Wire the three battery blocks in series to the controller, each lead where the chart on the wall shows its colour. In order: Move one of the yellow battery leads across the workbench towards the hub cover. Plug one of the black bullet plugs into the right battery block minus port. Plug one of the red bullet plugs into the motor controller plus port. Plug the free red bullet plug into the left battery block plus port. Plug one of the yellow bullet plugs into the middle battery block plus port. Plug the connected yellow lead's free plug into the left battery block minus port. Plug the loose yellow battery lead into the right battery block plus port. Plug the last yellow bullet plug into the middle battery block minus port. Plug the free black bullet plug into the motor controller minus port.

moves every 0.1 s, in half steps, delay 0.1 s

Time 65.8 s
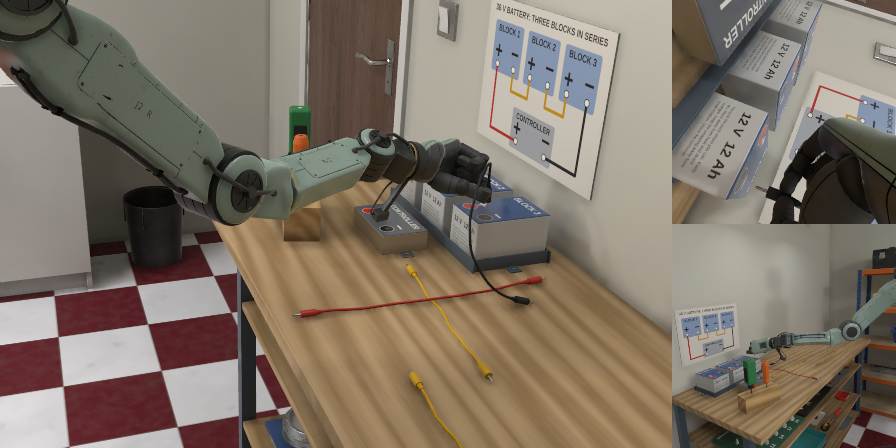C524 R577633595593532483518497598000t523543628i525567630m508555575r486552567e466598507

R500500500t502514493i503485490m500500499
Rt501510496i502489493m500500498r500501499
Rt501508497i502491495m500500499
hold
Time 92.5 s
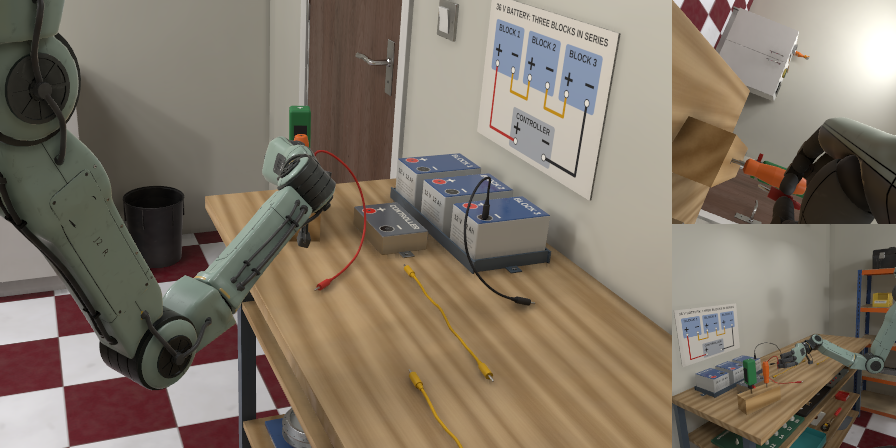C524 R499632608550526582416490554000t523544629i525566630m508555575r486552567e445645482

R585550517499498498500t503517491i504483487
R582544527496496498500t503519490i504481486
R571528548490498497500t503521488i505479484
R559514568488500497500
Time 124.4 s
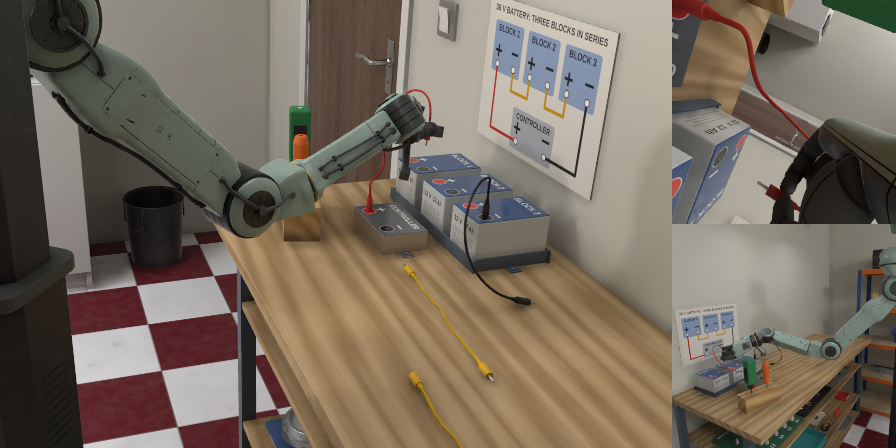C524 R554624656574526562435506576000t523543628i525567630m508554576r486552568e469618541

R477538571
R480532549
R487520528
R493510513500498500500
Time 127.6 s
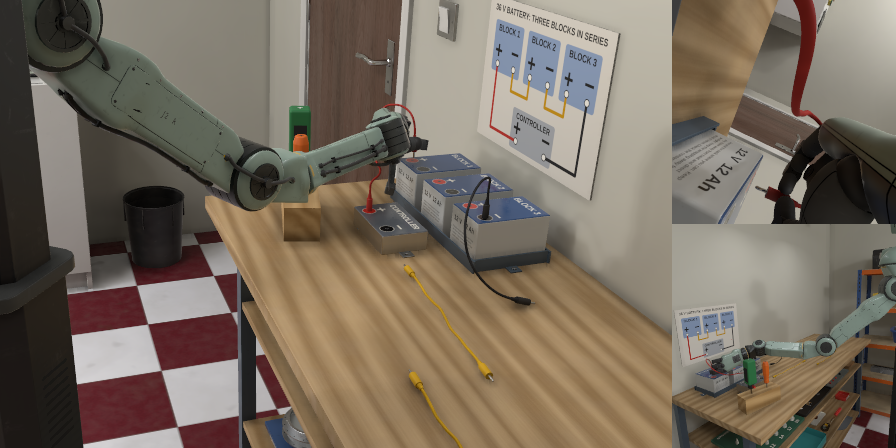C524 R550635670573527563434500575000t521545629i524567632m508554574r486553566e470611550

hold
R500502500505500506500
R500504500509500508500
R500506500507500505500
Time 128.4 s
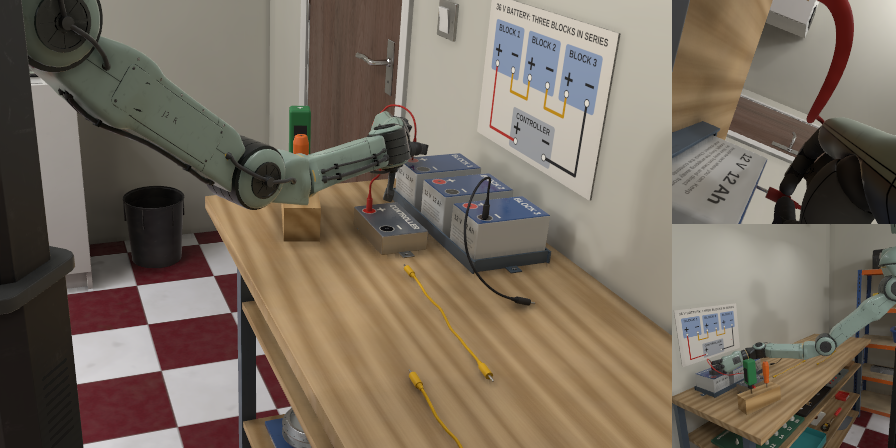C524 R550637670572527564435494575000t521544629i524567632m508555575r486552567e471611550

R501504502
hold
Rt503513494i503486492m500500501r500499500
R498504501t503515492i503484490
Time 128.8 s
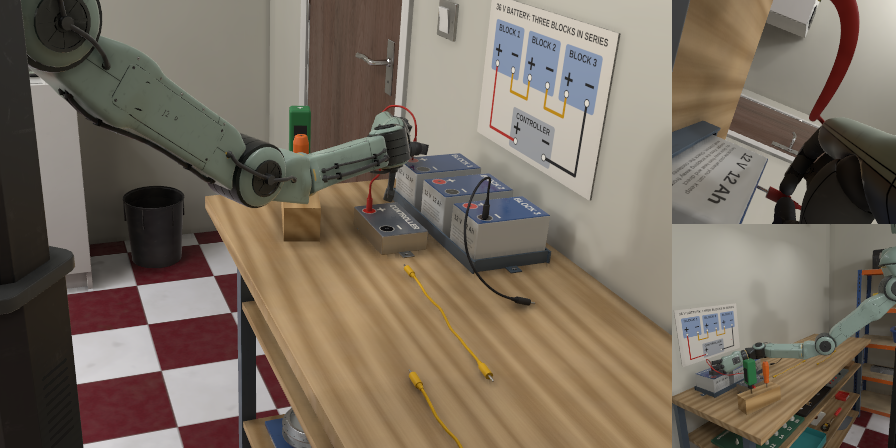C524 R550637671572527564435494575000t521544629i524567632m508555575r486552567e471610551

Rt503517491i504482488
R500502500t503515492i502484489
Rt503518490i502481487
R499500498505500496500t504516492i504483489
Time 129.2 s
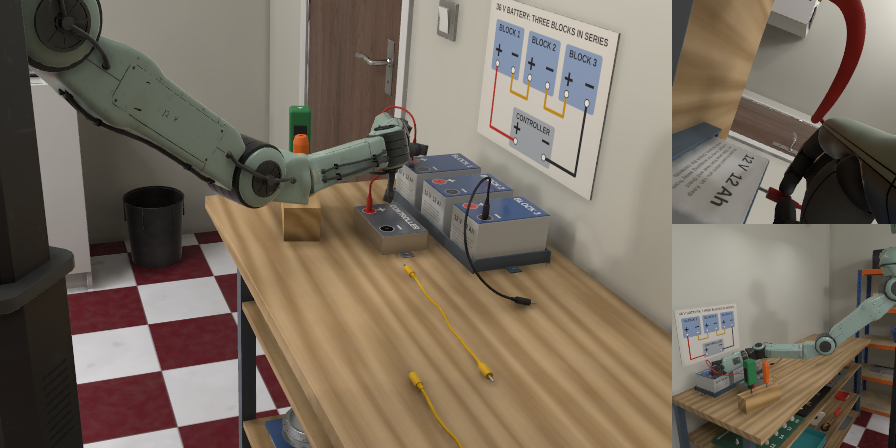C524 R550638670572527564435494575000t521544629i524567632m508555576r486552567e471610551

R499504498508500494500t503518490i504481487
R499510498t504521488i505479485
R500516497t504523487i505477484
R500522497t504524486i505476483
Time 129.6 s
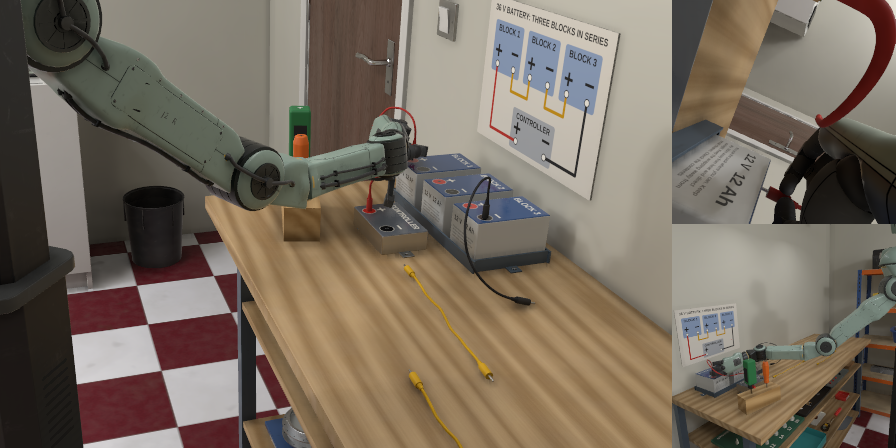C524 R550638670572523565434493575000t521544629i524567632m508555576r486552567e470611550

R500524497t505523486
R500526497t505523486
R500532497
R500532497
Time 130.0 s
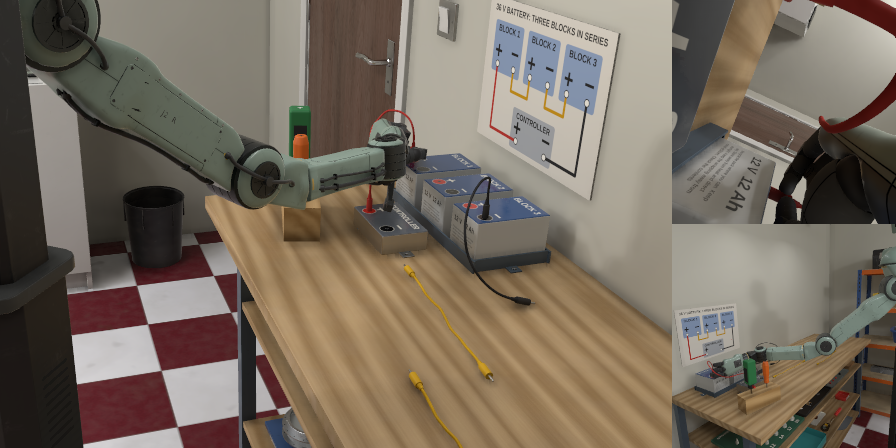C524 R550640670572522566434492575000t520545629i525567633m508555576r486552567e471610550

R502524499
R502518499
R502510499
R501504502499500498500
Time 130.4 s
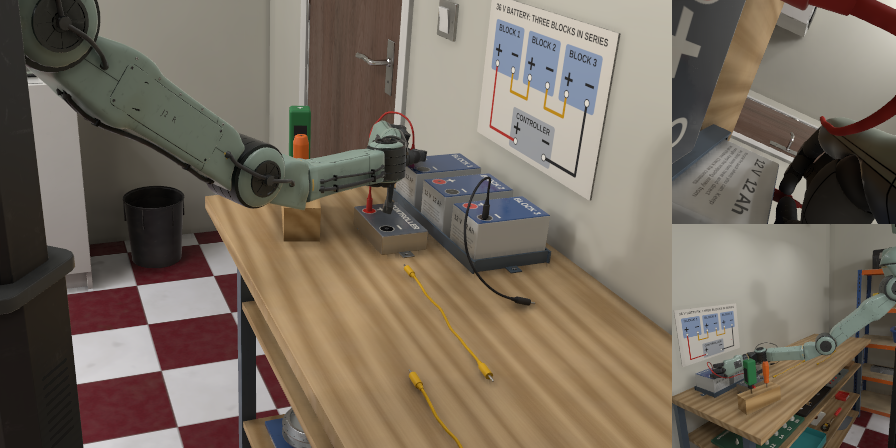C524 R550641670572522566434492575000t520545629i525567633m508555576r486552567e471610550

R501498502
R501496502
hold
hold
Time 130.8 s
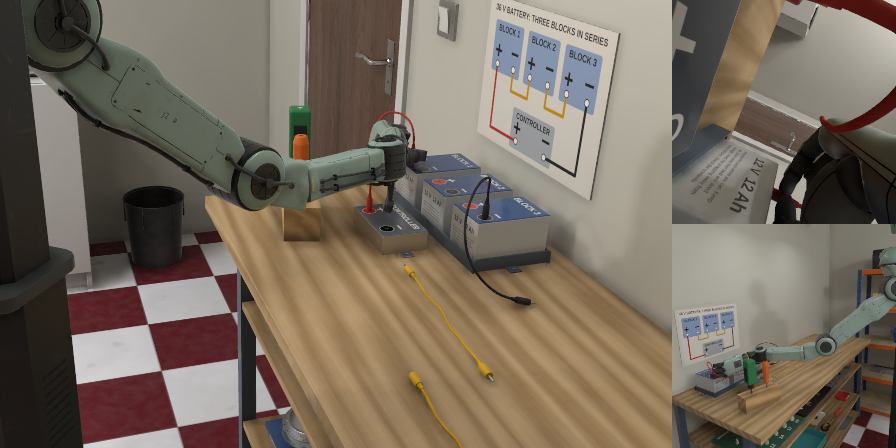C524 R550641670572522565434493575000t521545629i525567633m508555576r486552567e470611550

R502500499t504521487i504478484m500499501r500500501
R502502499t503508495i502491492m500499506r500498505
Rt502494499i499506497m500500507r500497508
R500500500t501488502i498512498m500498510r500499507
Rt501486503i498513499m500499509r500499507
R499496498t500492500i499508500r500499505
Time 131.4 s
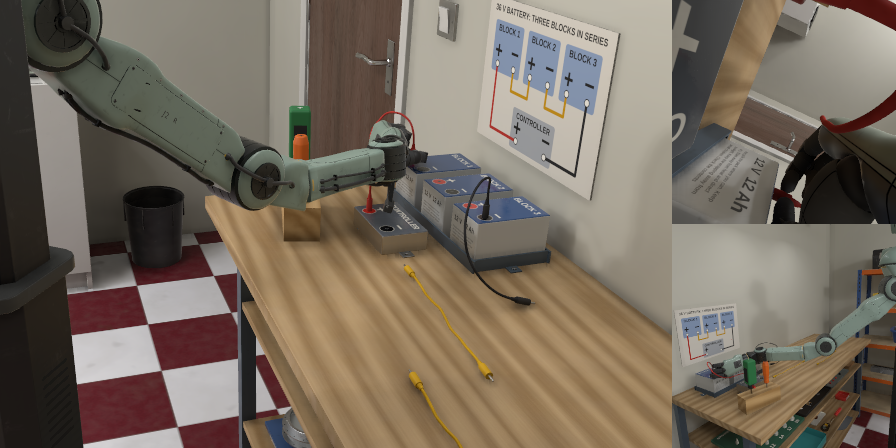C524 R550641670572522565434493575004t522540628i524573630m508553584r486549574e470611550

R498494497t500498498i500502500
R494494492t500501499
R485488481t500501500i500499501
R482478468
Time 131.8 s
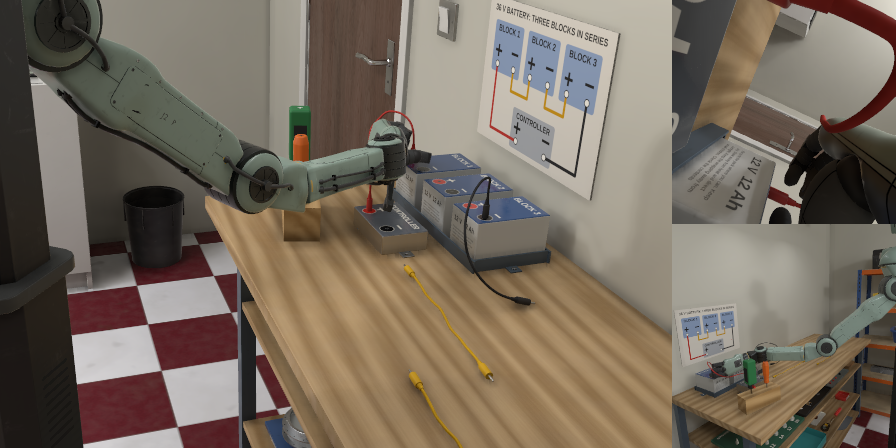C524 R549640669572522565434493575015t522533628i523580630m508552590r486548579e470613549

R494466451i500499500
R511458440
R526460436
R533466438501502502500
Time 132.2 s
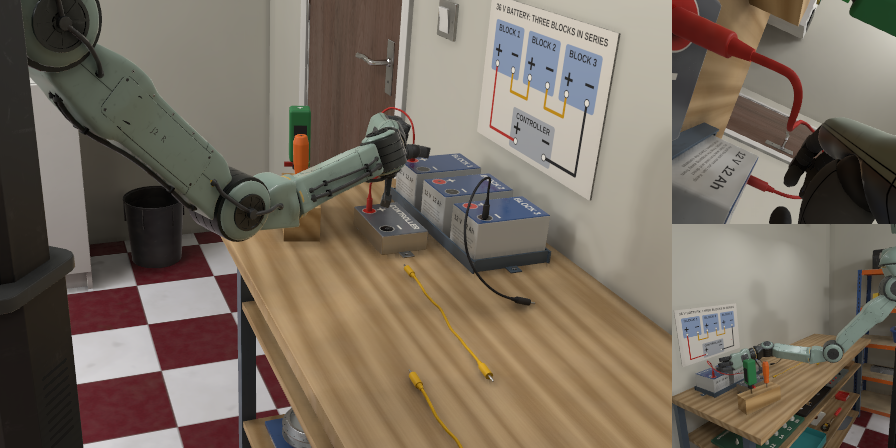C524 R548633659572522565434493575014t522533629i523579631m508552590r486548579e466621541

R524480450505506509500
R512494460506510518500
R499506463509516524500
R493512462508518527500
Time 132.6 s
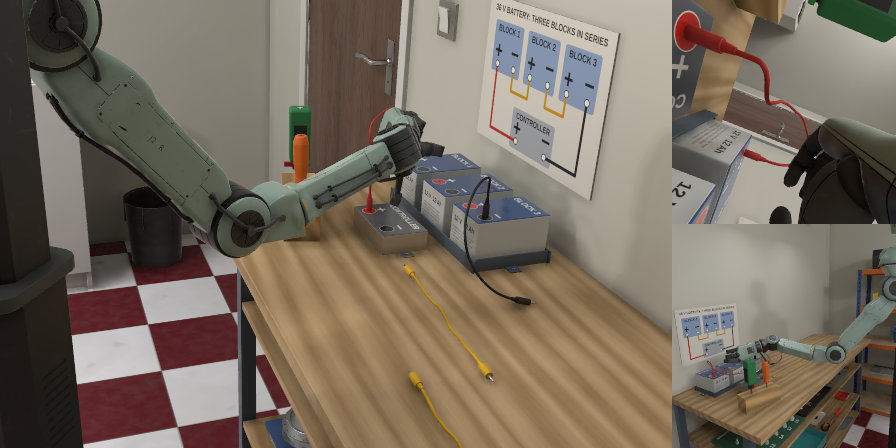C524 R553629648573526563438487577014t522533629i523579630m508552590r486548579e466624535

R490516462510518528500
R493514462510520528500
R496514462508520529500
R497512464511518530500
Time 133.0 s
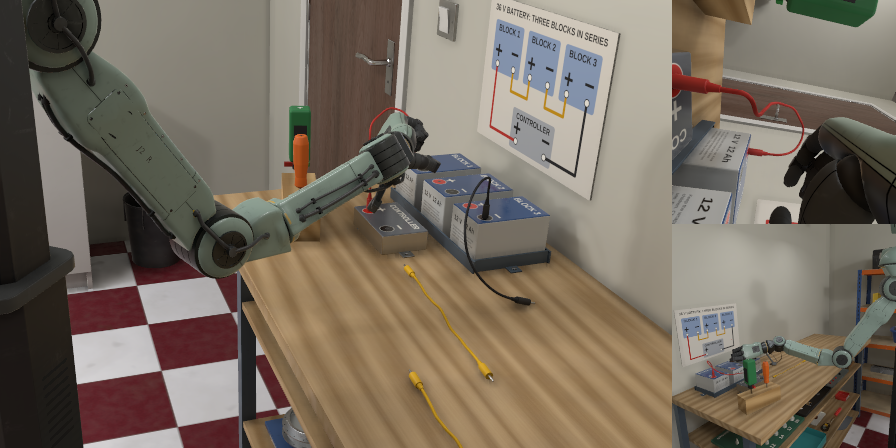C524 R552632638575538554455470584014t522533629i523579630m508552590r486548579e459630529

R500512464511518530500
R503516465508518529500
R504516463508520529500
R501516463510520528500
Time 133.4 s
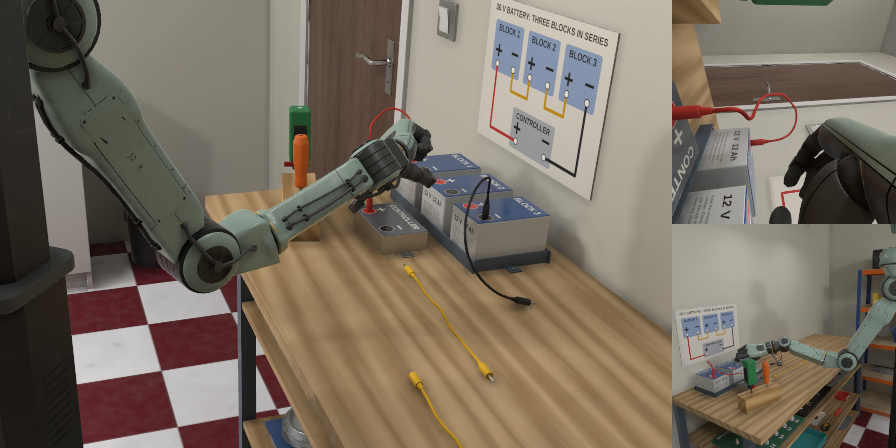C524 R552636630571552547475455586014t522533629i523579630m508552590r486548579e455634525

R500516464510518528500
R500518464510518528500
R500520464510520528500
R500520464510522528500
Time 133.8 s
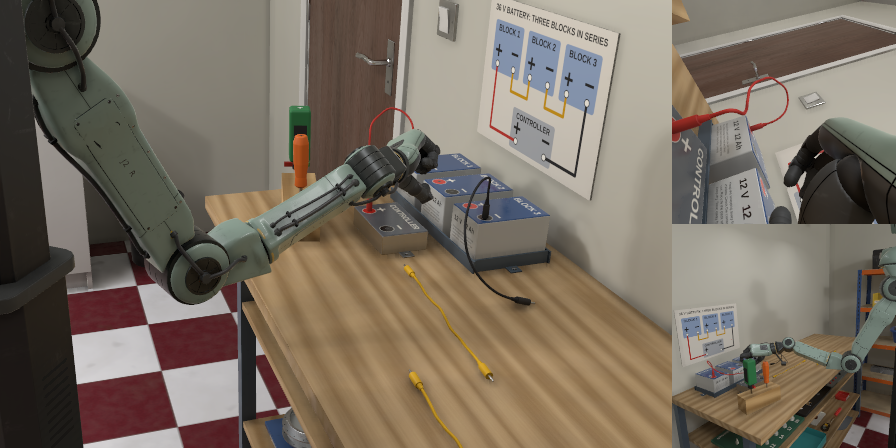C524 R552640622564564542499446584014t522533629i523579630m508552590r486548579e452636521

R497520464510522528500
R496520462510520528500
R493520462510520528500
R494518464508522527500
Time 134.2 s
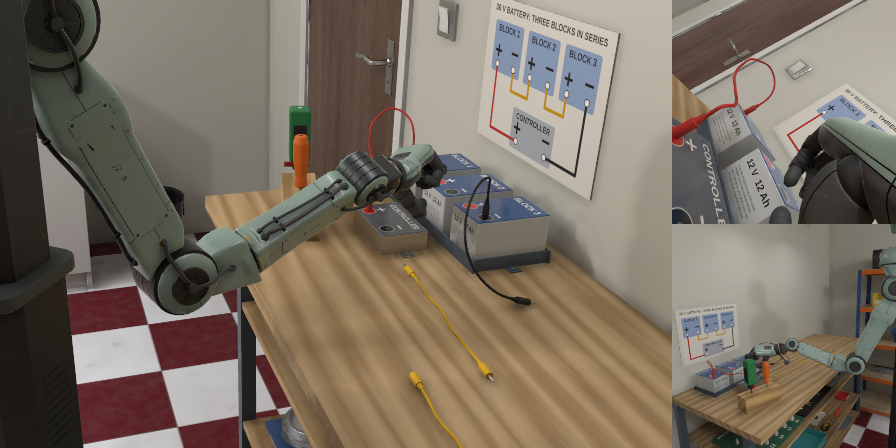C524 R551645613555575537524443578014t522533629i523579630m508552590r486548579e448638517

R494518464510522525500
R493518465511522527500
R491518463510522528500
R491518463508522527500
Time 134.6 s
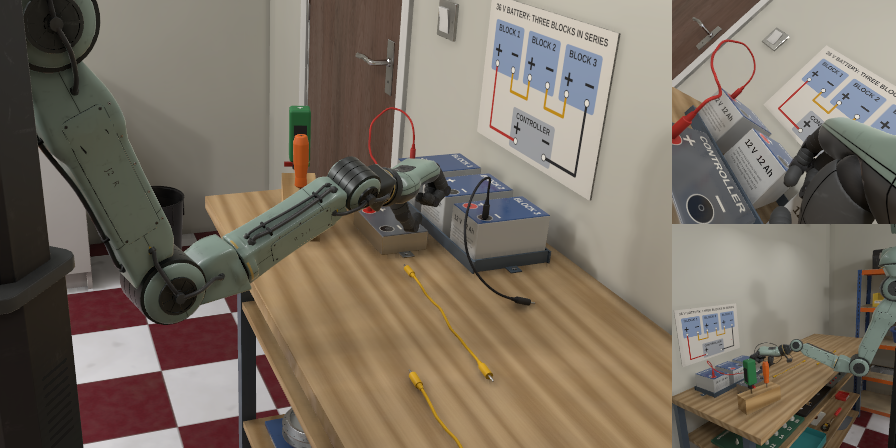C524 R549649605544582535549445568014t522533629i523579630m508552590r486548579e444640514

R493516465508520527500
R493516465508520527500
R493516465508522527500
R493516465507522528500
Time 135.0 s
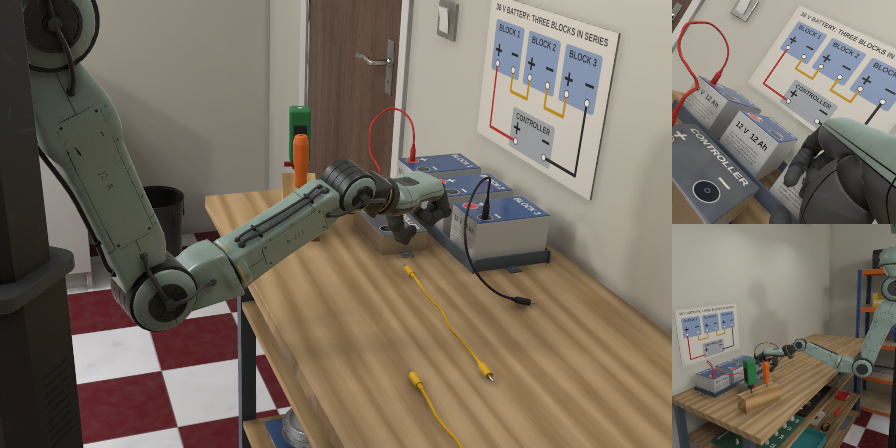C524 R547653597532588535569453554013t522533629i523579630m508552590r486548579e441642512

R493516465507522528500
R494516464508522527500
R495514461508522527500
R495514461507522528500
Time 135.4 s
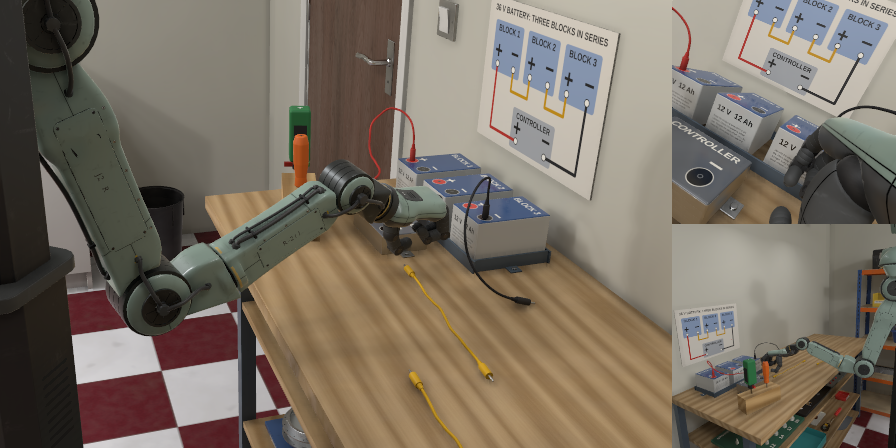C524 R545657589519591537586466538013t522533629i523579630m508552590r486548579e440642510

R497514461507522528500
R499512460507522528500
R499510457507520528500
R501510456508520527500
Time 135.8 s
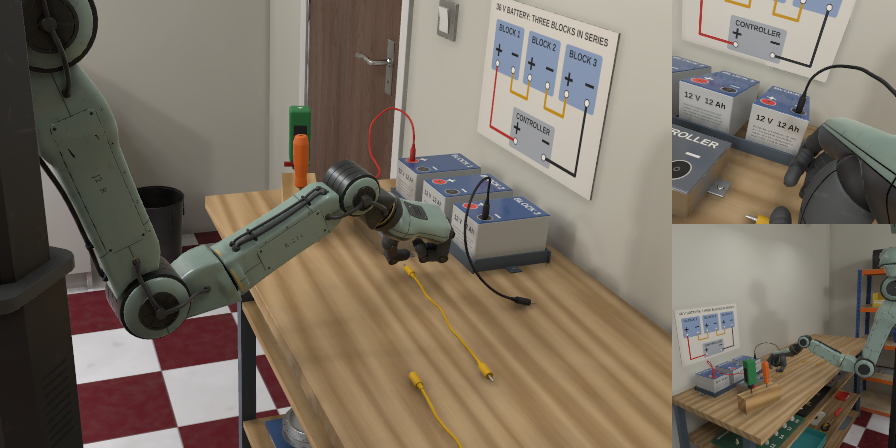C524 R544660580506591540597484521013t522533629i523579630m508552590r486548579e440642508

R503508462507518525500
R504506469503514520500
R502504480501508512500
hold
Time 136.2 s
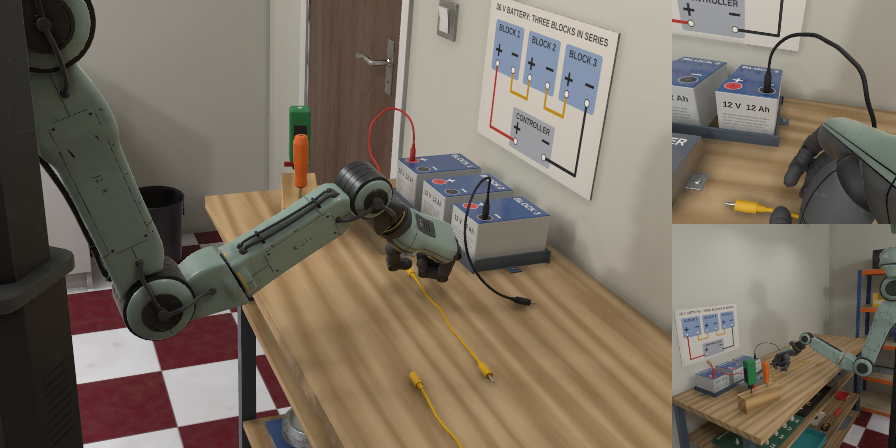C524 R544662572495589545600502507013t522533629i523579630m508552590r486548579e443642507

hold
hold
R494508525500494500500
R489516547500486500500
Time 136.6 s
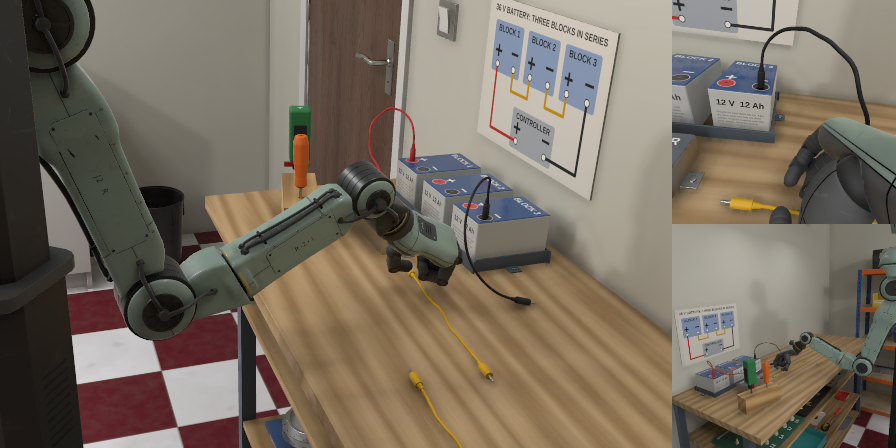C524 R544662571494589545600504506013t522533629i523579630m508552590r486548579e443642507

R491524550500484500500
R495530542502486499500
R497530525
R501526507
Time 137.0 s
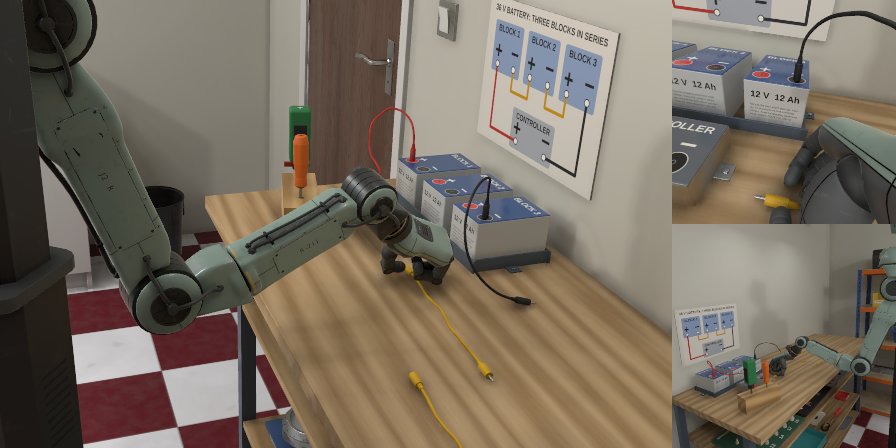C524 R542668582489589545598504517013t522533629i523579630m508552590r486548579e445641509

R503516500500500500500
hold
Ri499501501
hold
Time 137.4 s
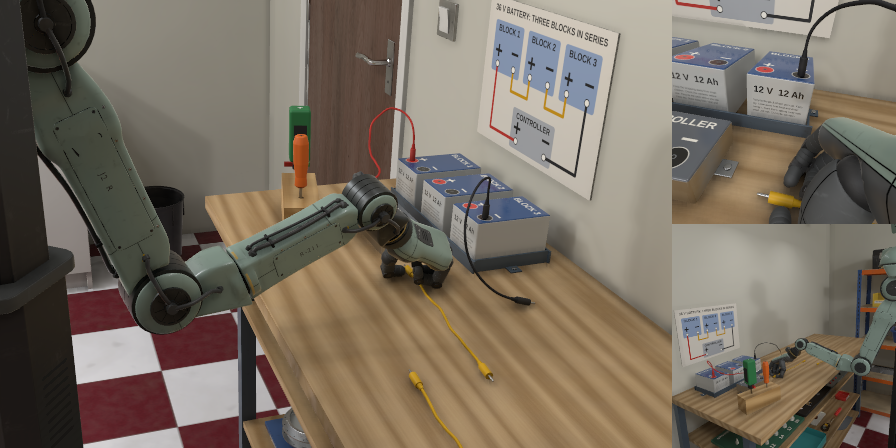C524 R542670582489589545598503518013t523533629i524578630m508552590r486548579e445641510

Rt499501500i499500501
Rt499505500i500496501
hold
Rt500504500
Ri500496500
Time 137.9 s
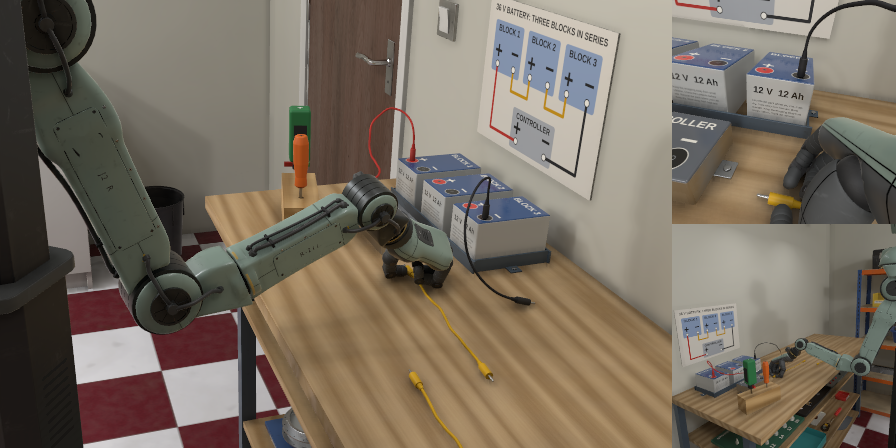C524 R542670582490589545598503518008t522537628i524575630m508552590r486548579e445641510

Rt500502500
Ri500496501
Rt500502500i501496501
Rt500503501
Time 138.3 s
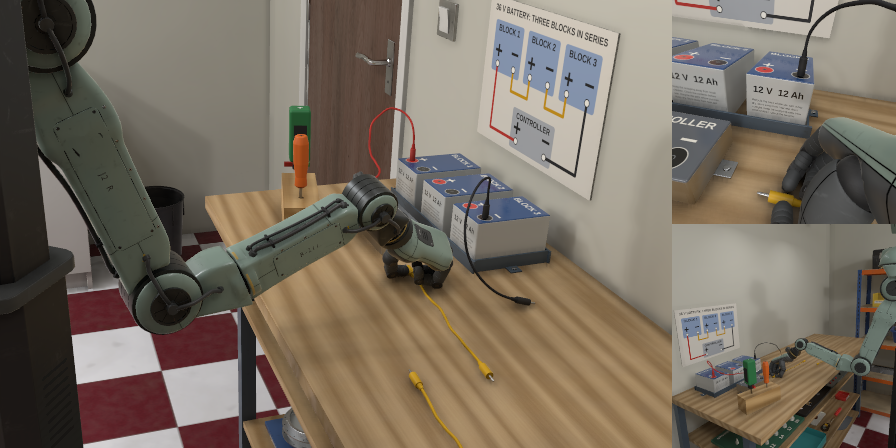C524 R542670582490589545598503518004t523539628i524572630m508552590r486548579e445641509

Ri500496501
Rt500503501i500496501
Rt500502499i500497499m500500499
Rt501511494i502490493m500500497r500501497
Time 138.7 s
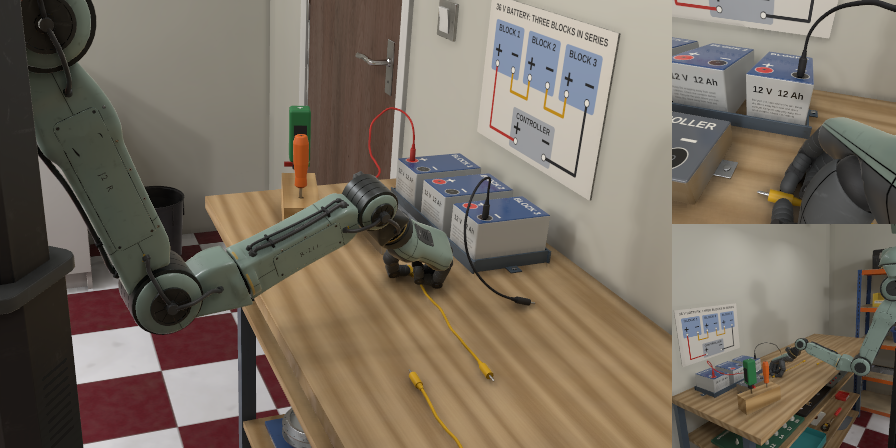C524 R542670582490589545598503518000t523542629i525568631m508552590r486548579e445641509

Rt502519489i504483488m500499496r500500496
Rt502521488i504482488m500500496
Rt502522488i504480488m500500496r500500497
Rm500500496r500500497
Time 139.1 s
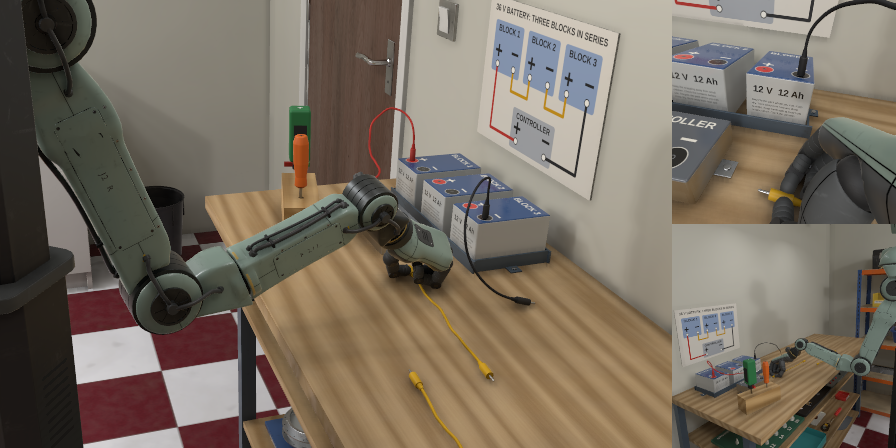C524 R542670582489589545598503518000t523543628i525567629m508552586r486548576e445641510

Rm500500496r500500497
Rm500500496r500501497
R497504500i504480487m500500496r500501497
R497494500
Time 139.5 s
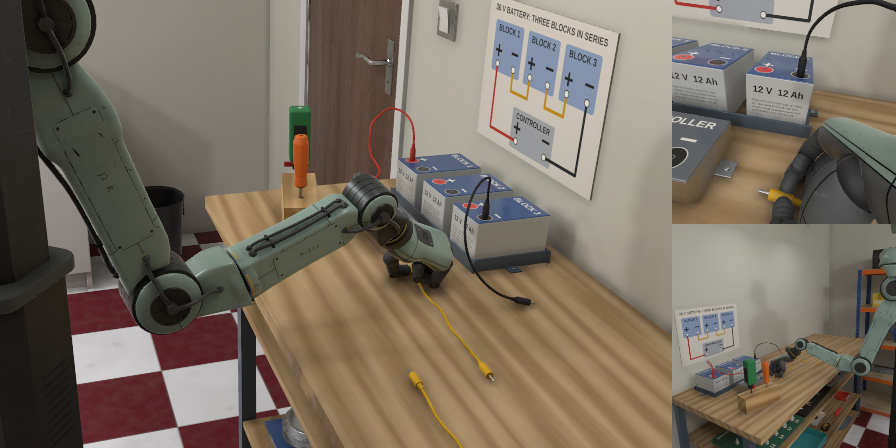C524 R542670582490589545598503517000t523543628i525567630m508552581r486549572e445641509

R493478501500500500500m500501497r500501497
R479452499497496492500t502519488i504481487
R460434498490490485500t501515491i503484490m500501497r500501497
R443430499487486477500t500511494i502488493m500501497r500501498
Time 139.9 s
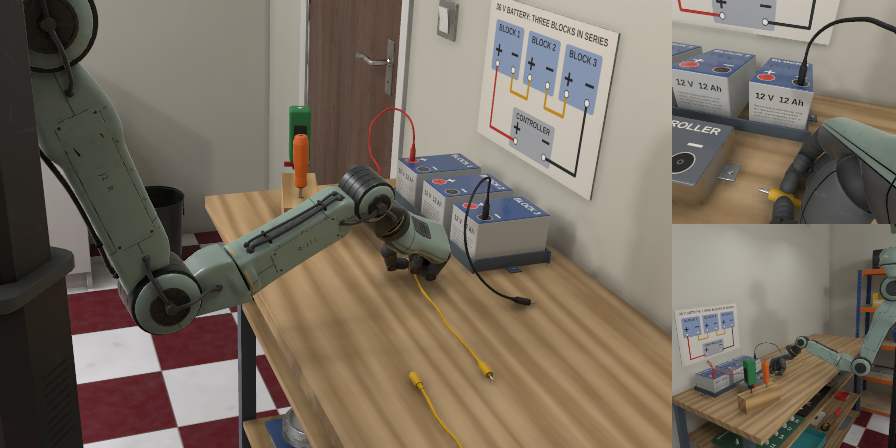C524 R540665582491590544598501519000t523544628i525567630m508553577r486550568e443641509

R433436499488484472500t500512493i502487492m500501498r500502499
R430446499488486469500t501514492i503485491m500501500
R433452499488488469500t502517490i504483489m500500501
R436454500488490469500t502519489i504481488
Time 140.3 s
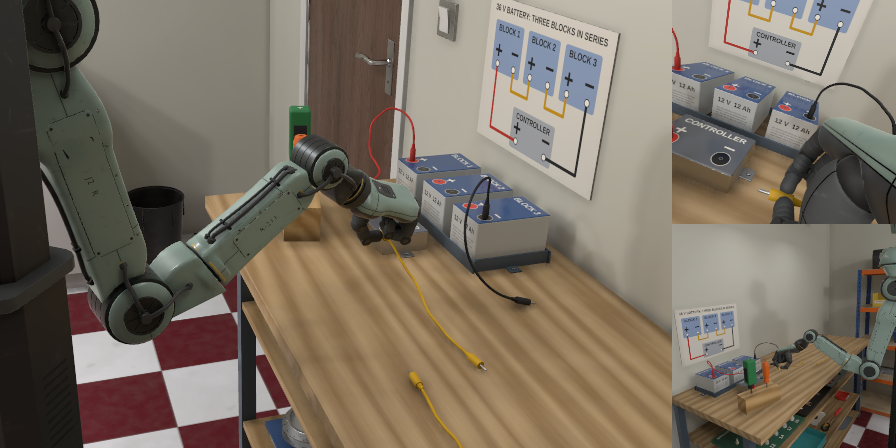C524 R527651581506593535594483529000t523543628i525567630m508554574r486552567e433644506

R440456502490490467500t502521487i504480486
R443458502488490466500
R444458501488492466500
R447458501490494467500
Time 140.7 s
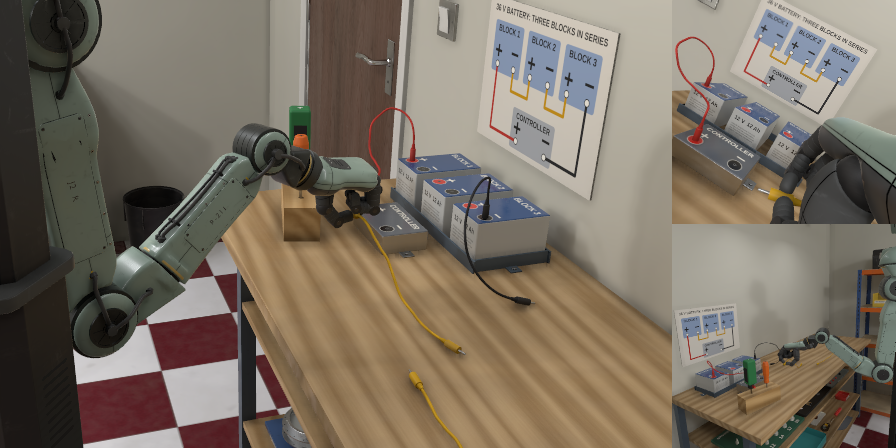C524 R515641580528592528585462538000t523544628i525567631m508554575r486552567e421646500

R450460501490496467500
R452460504488496466500
R458458508487498467500
R474460518485498468500
